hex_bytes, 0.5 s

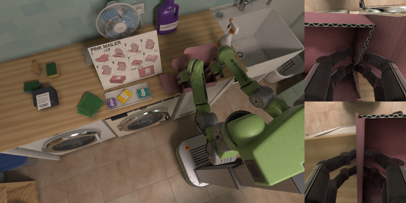R 439 1090 633, 4 100 5, -97 5 -24, 3, tips 18 -1 143, 18 18 143, -18 17 143, -18 -1 143. L 225 1086 578, -12 98 17, -96 -7 -26, 0, tips 18 7 147, 18 -7 146, -18 -8 146, -18 6 146. Base. Camera 2021, 2 93 36, 100 -2 0

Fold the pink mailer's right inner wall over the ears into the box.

8027EA8678F87FF7FEFFF8008008008008008008008008008008008008048037FE800800800FF1800800800800800800800800800800800800800800800
